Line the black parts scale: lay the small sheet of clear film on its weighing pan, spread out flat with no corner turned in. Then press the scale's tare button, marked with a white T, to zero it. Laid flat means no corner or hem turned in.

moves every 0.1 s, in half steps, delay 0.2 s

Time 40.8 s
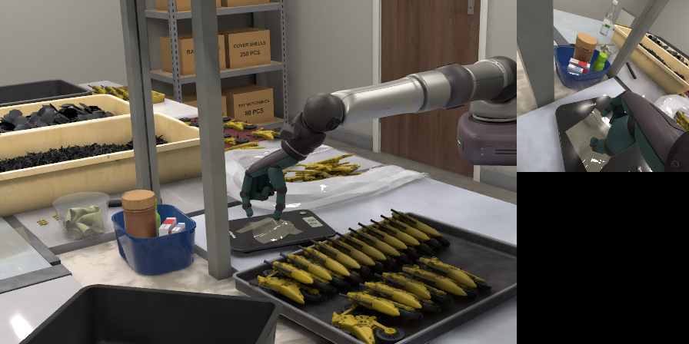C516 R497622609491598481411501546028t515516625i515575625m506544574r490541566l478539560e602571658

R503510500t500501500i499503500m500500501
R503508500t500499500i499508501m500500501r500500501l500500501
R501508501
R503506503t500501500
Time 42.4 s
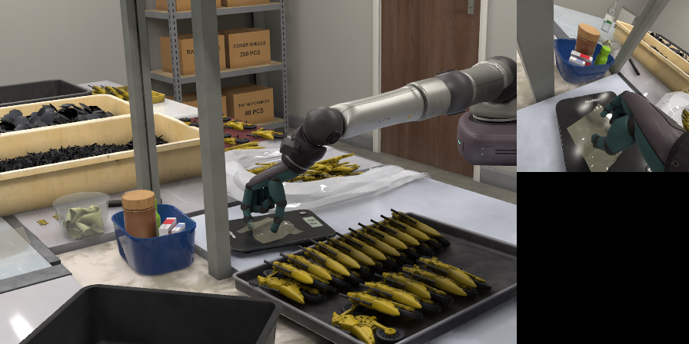C516 R497629609491598481411501546023t515521624i515573625m506544574r490540566l479539560e602574658

hold
R504508502
R506508500t499496500i499504500
R508510500t499490500i499510500
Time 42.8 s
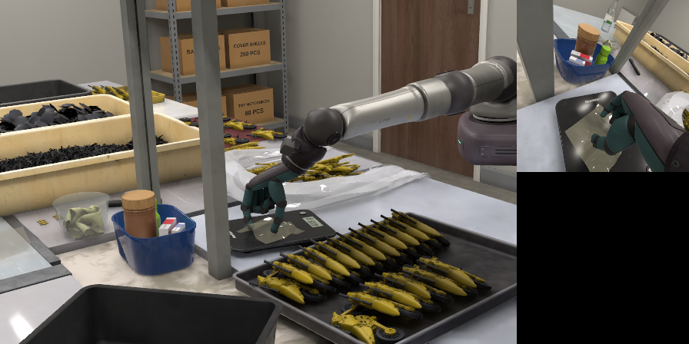C516 R497629609491598481411500546023t516521624i515573625m506544574r490540566l479539560e602574658

R510508499t500487500i500513500
R511508498t500486500i500513500
R511508498t499488500i500510500
R510508499t499490500i500507500
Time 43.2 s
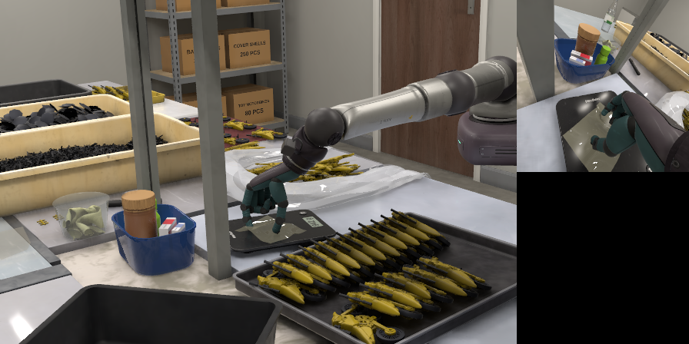C516 R497629609491598481411500546031t516516624i515579625m506544574r490540566l479539560e603574657

R510508499i500505500
R511508498
R511508498t498495500i499501500
Rt499500500i500499500
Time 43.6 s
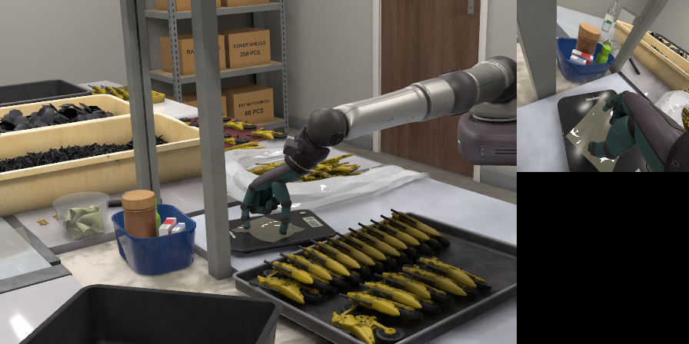C516 R498629609491598481411500546045t516506624i515589625m506544574r490540566l479539560e604574656

Rt499508500i500490500m500500499r500500499l500500499
Rt500518499i501481500m500500497r500500497l500500497
Rt501525497i502475498l501500497
Rt500518498i501483499m500500497r500500497
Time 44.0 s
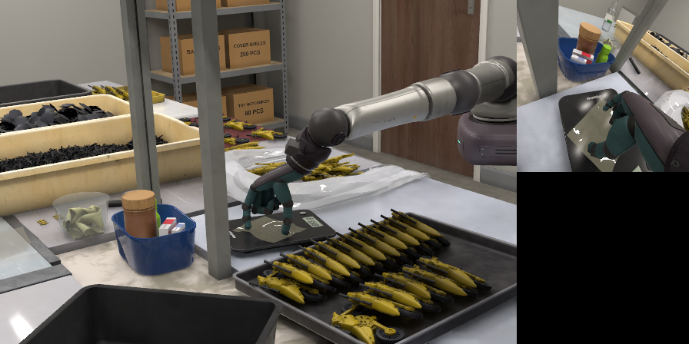C516 R499629608491598481411501546045t516507624i515589625m506544574r490540566l479539560e605574656

R504508502t500510499i500491499m500500497r500500497l501501497
Rt499502500i499498500m500500497r500500497
Rt499501501m500500497r500500497l500500498
Rt499499501m500500497r500500497l500500498
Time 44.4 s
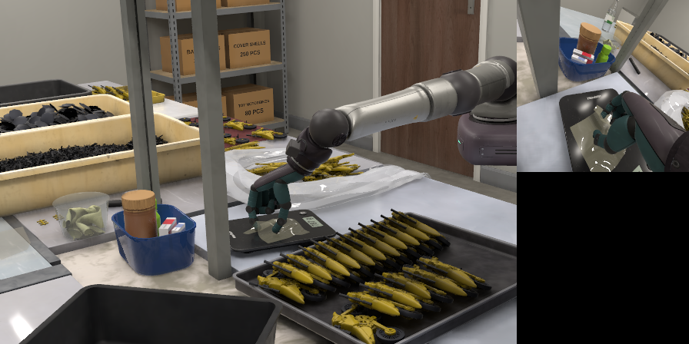C516 R499629608490598481411500546012t516528622i517568624m506544570r490540562l479540556e605574656

R504504502i500500501
R503494503t500497501i500501501m500500501r500500501l500500501
R503484503499502499500t499494501i499503501m500500505r500501504l501498503
R503482503499504499500t499493501i499505501m500500507r500499504l500499505
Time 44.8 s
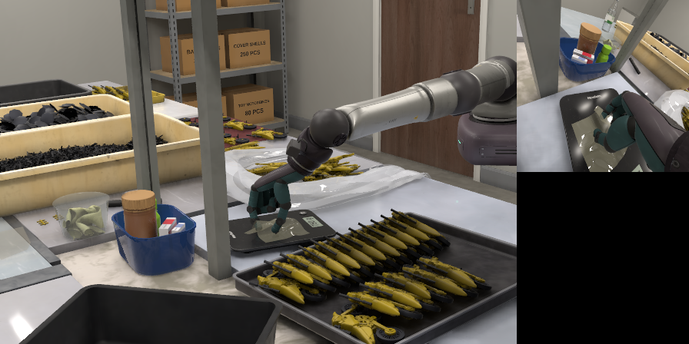C516 R499629608491598481411500546010t516530623i516567624m506544566r490540559l479540553e605574656

R503482503500508500500t499494501r500500502
R503488506500512500500r500500502l500500503
R503494509501514501500m500500502r500500502
R501496510500512500500m500500501
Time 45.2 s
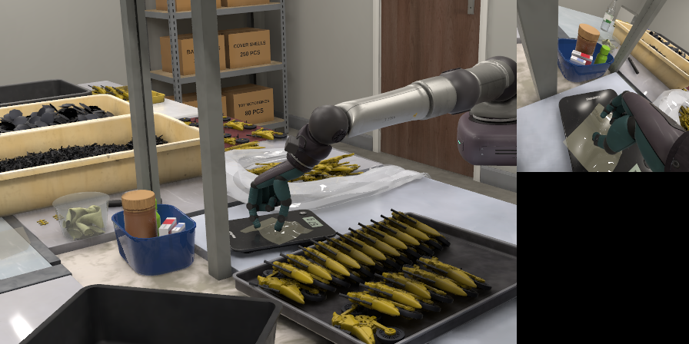C516 R500627608491598481412501547019t515523624i515571625m506543573r491539563l479539558e604573656

R501498507r500500502
hold
R503500503
R503502503
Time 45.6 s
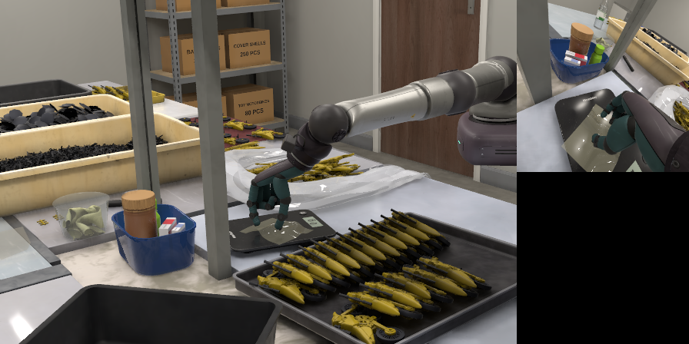C516 R499627609490598482415501553021t515521624i515572625m506543574r491539565l479539559e603574657

R503504503
R503506500
R503506500
R503508503
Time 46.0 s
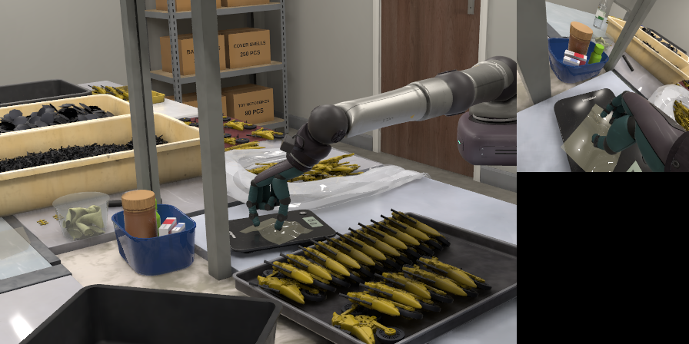C516 R499627609490598482415501553021t515521624i515572625m506543574r491540566l479539559e602574657

R503510503
R503508503
hold
hold
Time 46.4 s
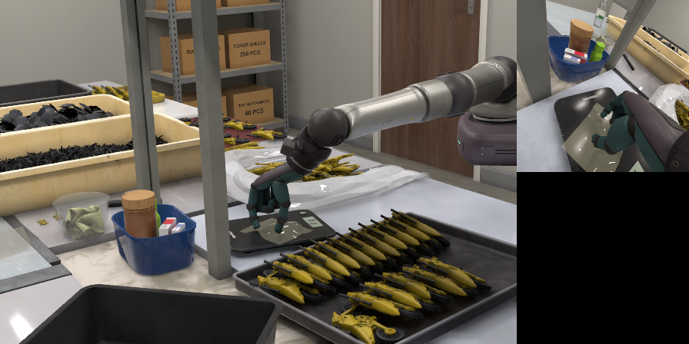C516 R499629609490598482415501553021t515521624i515572625m506543574r491540566l479539559e602575657

Rt499490500
Rt497477499
Rt497477499
Rt497482498
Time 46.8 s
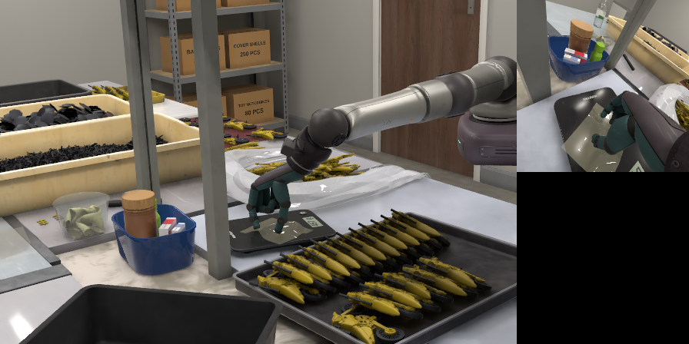C516 R499629609490598482415501553022t515520624i515572625m506543574r491540566l479539559e602575657

Rt498493499
Rt500501500
Rt501507501
Rt501508501
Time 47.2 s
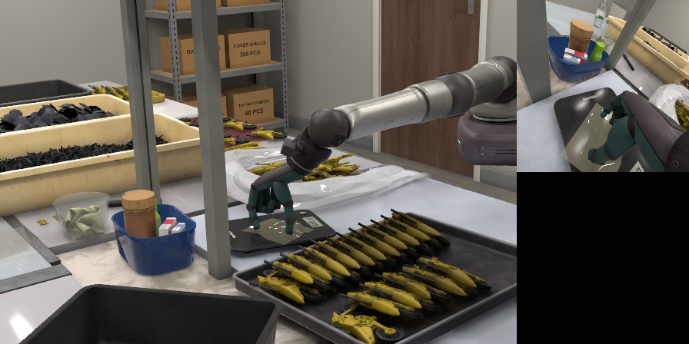C516 R499629609489598482415500553045t511497623i515571625m506543574r491540566l479539559e602575657

hold
hold
Rt500503500
Rt499505500
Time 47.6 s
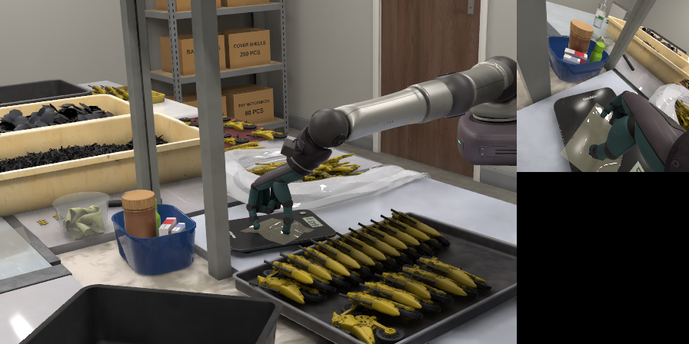C516 R499629609489598482415500553038t512504624i515571625m506543574r491540566l479539559e602575657

Rt499505500
Rt499505500
Rt499503500
R504502502499500501500t499501501
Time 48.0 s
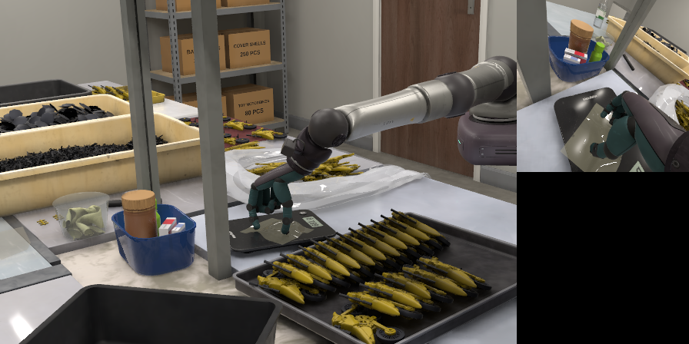C516 R499629609489598482415500553035t512507624i515572625m506543574r491540566l479539559e602575657

R500500503
R497500506497500503500t500497500
R490502510497502503500t500494499
R485502511496502504500t500495498
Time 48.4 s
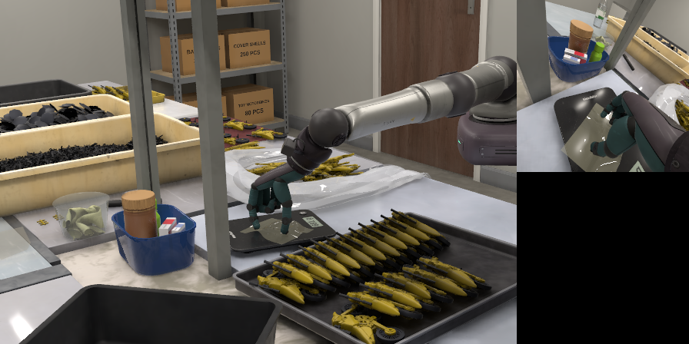C516 R499629609489598482416501554034t511509625i515572625m506543574r491540566l479539559e603575657

R481500512496504504500t501498499
R480500513493502504500
R480500513493502504500t500502500
R483500513494502503500t499502501
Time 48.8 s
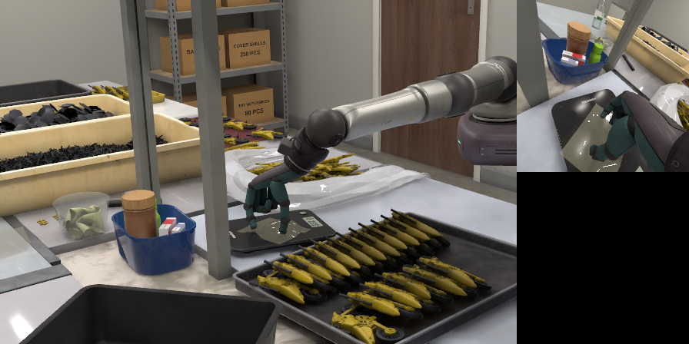C516 R497629610487597480416500554038t511503623i515570625m506543574r491540566l479539559e602575657

R487500512t499502501
R491500508499502501500
Rt501504500
Rt501506500
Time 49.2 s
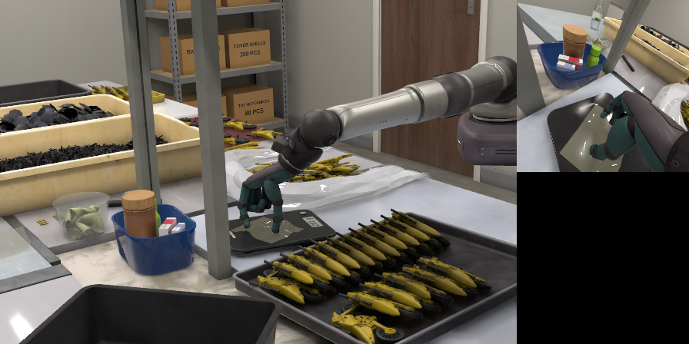C516 R494629612486596477417501555038t511504624i515571625m506543574r491540566l479539559e601575658

Rt502508500
hold
Rt501505501
Rt501501501
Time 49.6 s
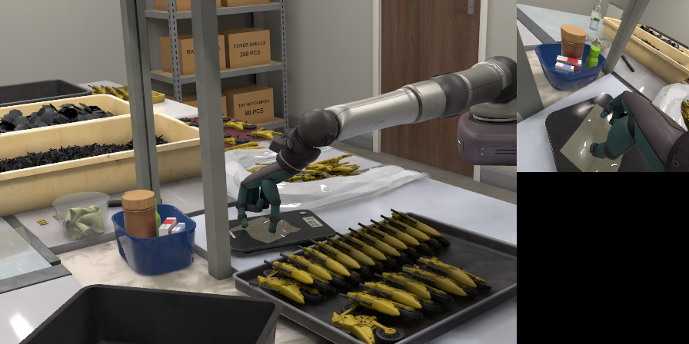C516 R493629612485596477417501556035t512508624i515571625m506543574r491540566l479539559e600575659

R503490503t503495500i500520500
R504470502t503481499i500530500
R510448502499502501500t503475497i501529498
R521430505497504503500t500484498i500516497
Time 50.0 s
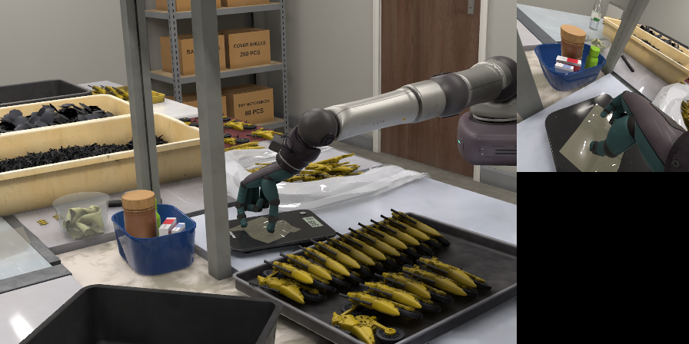C516 R493629612485596477417501556036t514509625i515576626m506543574r491540566l479539559e600575659

R531436510494512503500t499495499i500505498
R538454511490524504500t499501500
R539476513484534504500
R543490514481538506500i500503499
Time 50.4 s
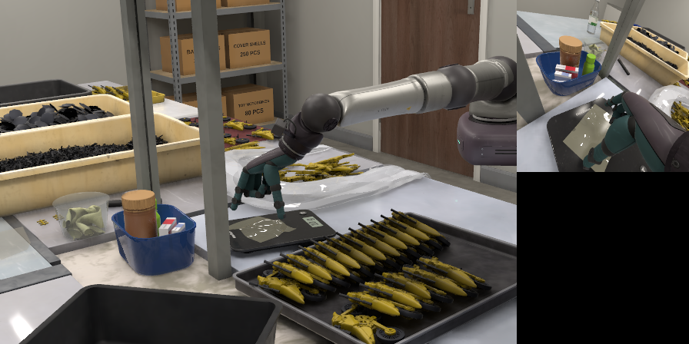C516 R495620613484596476418501557073t515486623i515604624m506543574r491540566l479539559e604570657

R549496515481540506500
R555498515481540506500
R556500516481540506500
R557500518481540506500
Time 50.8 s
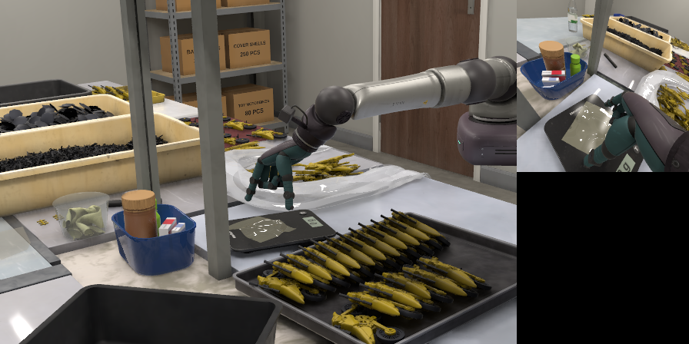C516 R501617614476593471431505572071t515488623i515604624m506543574r491540566l479539559e614567652

R557502518481542506500
R557500515481542506500
R557502515480540505500
R556502513480540505500
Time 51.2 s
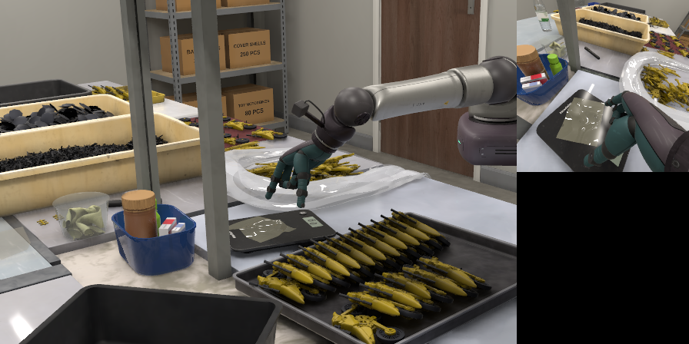C516 R510617617466588468449511585072t515488623i515605624m506543574r491540566l479539559e625567648

R552502515483538505500
R545500513486534505500
R535500511490524504500
R521500505493514501500
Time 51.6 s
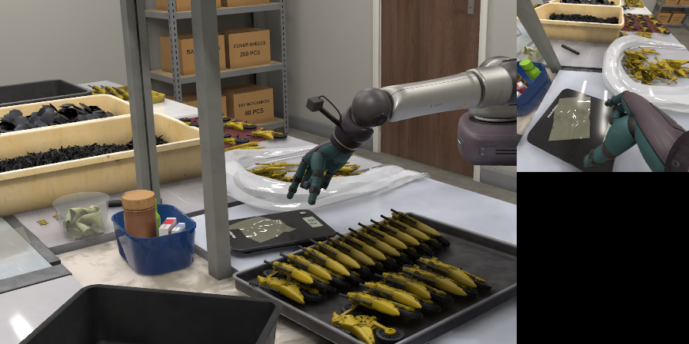C516 R518618619456583467469520593072t515488623i515605624m506543574r491540566l479539559e633567646

hold
hold
hold
hold
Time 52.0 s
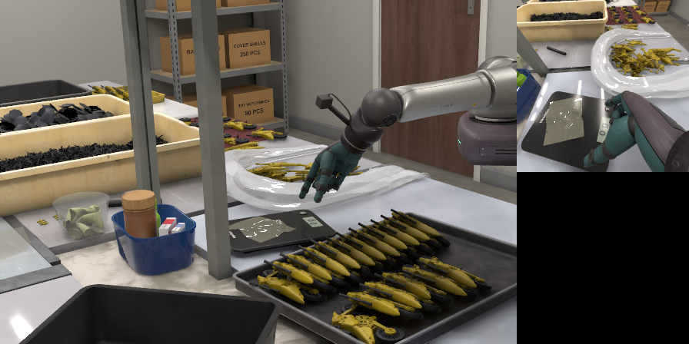C516 R522618620451581468478524595072t515488623i515605624m506543574r491540566l479539559e637568645

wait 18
R500516503
R500534503
R500544503
R501540501
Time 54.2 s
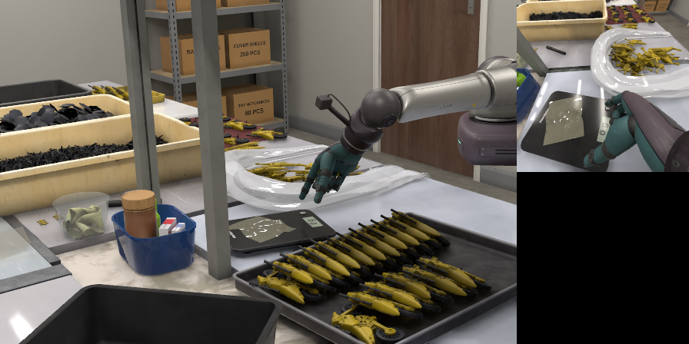C516 R522619620451581468479524595072t515488623i515605624m506543574r491540566l479539559e637568645

R501530501
R503524503
hold
hold
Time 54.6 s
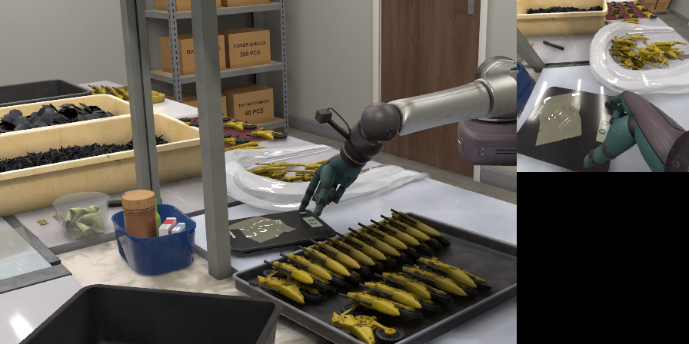C516 R522625620451581468479524595072t515488623i515605624m506543574r491540566l479539559e637571644

R500504503
hold
Ri499502499
hold
Ri498503499
R500498503
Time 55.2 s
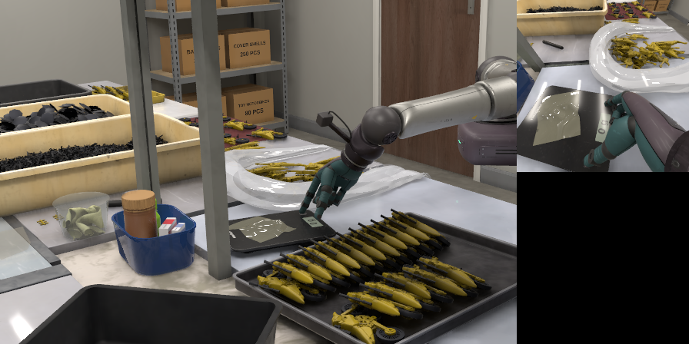C516 R522626620451581469479524595071t515488623i516604624m506543574r491540566l479539559e637572644

R500480503
R500456503i498503498
R505422506
R514398512i501500500
R529384522i501499501
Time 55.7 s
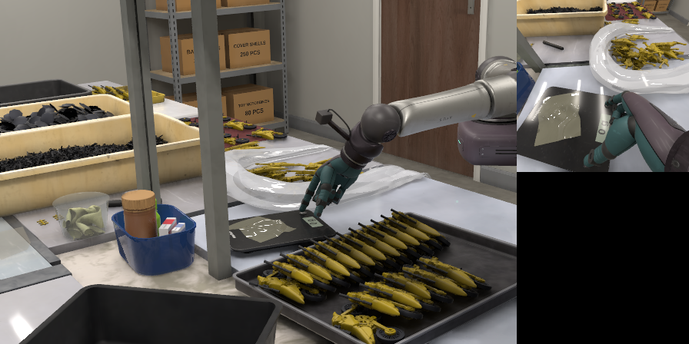C516 R522624620451581468479524595072t515488623i514606623m506543574r491540566l479539559e637571644

R540382531
R552386542
R555396547
R553412546
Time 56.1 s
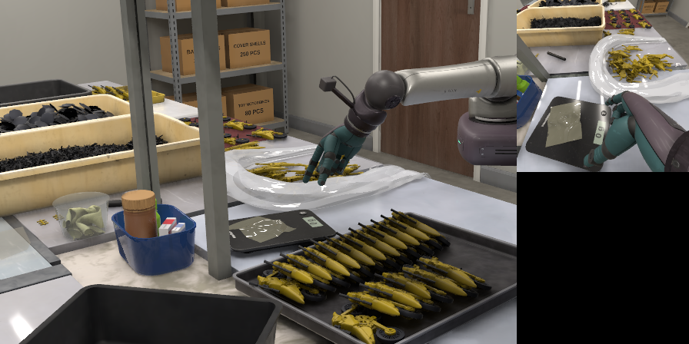C516 R525607623451581468479524595072t515488623i515607623m506543574r491540566l479539559e641561645

R545432540
R529458525
hold
R505492506
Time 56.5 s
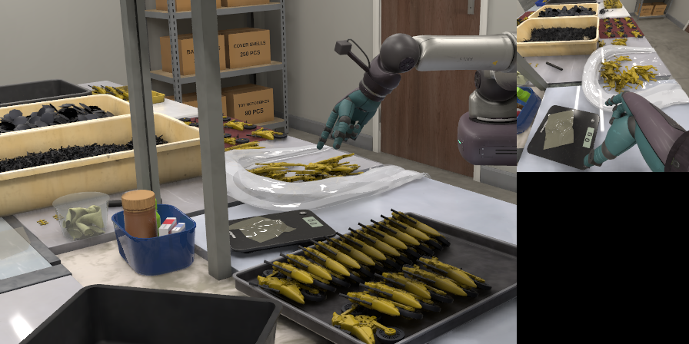C516 R533592630451581468478525594072t515488623i515606624m506543574r491540566l479539559e651552648

hold
hold
hold
hold
